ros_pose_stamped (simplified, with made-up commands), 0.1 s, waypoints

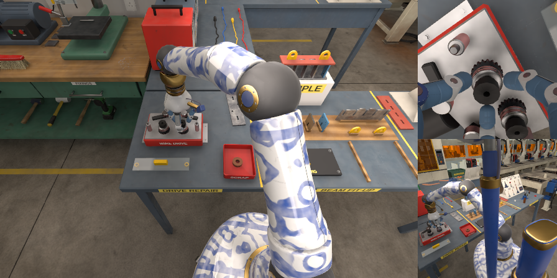R 482 343 957, 0 -1 -100, -62 79 -1, 38, tips 0 -27 147, 24 14 147, -24 14 146. Base. Camera 13 164 1522, 58 10 -81, 17 -99 0
pose: {position: {x: 0.4817, y: 0.3434, z: 0.9569}, orientation: {x: -0.326, y: 0.946, z: -0.005, w: 0.000}}
gripper: {position: 0.0381}
thumb: {thumb_x: 0.0000, thumb_y: -0.0266, thumb_z: 0.1467}
index: {index_x: 0.0235, index_y: 0.0139, index_z: 0.1466}
middle: {middle_x: -0.0235, middle_y: 0.0136, middle_z: 0.1464}
base: {forward: 0.0000, left: 0.0000, turn_left: 0.000}

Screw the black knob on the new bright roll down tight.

pose: {position: {x: 0.4811, y: 0.3436, z: 0.9567}, orientation: {x: -0.545, y: 0.838, z: -0.005, w: 0.001}}
gripper: {position: 0.0378}
index: {index_x: 0.0235, index_y: 0.0129, index_z: 0.1458}
middle: {middle_x: -0.0232, middle_y: 0.0128, middle_z: 0.1467}
base: {forward: -0.0001, left: 0.0005, turn_left: 0.000}
